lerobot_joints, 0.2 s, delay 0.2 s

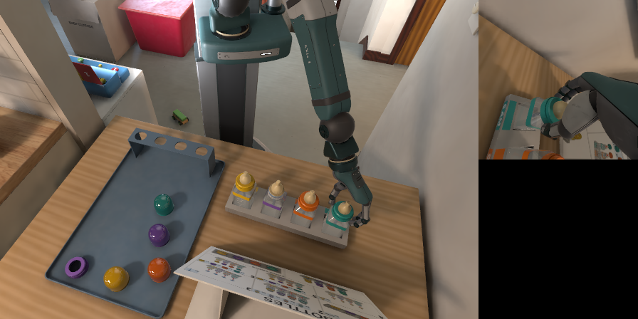R joints -18 51 87 3 -19, 695 213 128, 11 -17 -98, 84 55 0, 54, tips 15 13 124, 21 82 126, 4 83 125. Torso joints 708. Base. Camera 1001 -118 812, -59 10 -80, 14 99 2
{"j1.pos": -18.2, "j2.pos": 51.3, "j3.pos": 86.9, "j4.pos": 3.2, "j5.pos": -18.8, "grip.pos": 57, "thumb_x.pos": 15.2, "thumb_y.pos": 13.2, "thumb_z.pos": 124.4, "index_x.pos": 21.4, "index_y.pos": 82.4, "index_z.pos": 125.6, "middle_x.pos": 3.9, "middle_y.pos": 82.6, "middle_z.pos": 125.0, "t1.pos": 708.4, "forward.pos": 0.0, "left.pos": 0.0, "turn_left.pos": 0.0}

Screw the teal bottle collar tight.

{"j1.pos": -16.9, "j2.pos": 51.5, "j3.pos": 86.7, "j4.pos": 4.5, "j5.pos": 2.9, "grip.pos": 47, "thumb_x.pos": 15.7, "thumb_y.pos": 21.5, "thumb_z.pos": 123.5, "index_x.pos": 20.5, "index_y.pos": 77.9, "index_z.pos": 124.7, "middle_x.pos": 4.0, "middle_y.pos": 80.7, "middle_z.pos": 125.1, "t1.pos": 708.4, "forward.pos": 0.0, "left.pos": 0.0, "turn_left.pos": 0.0}
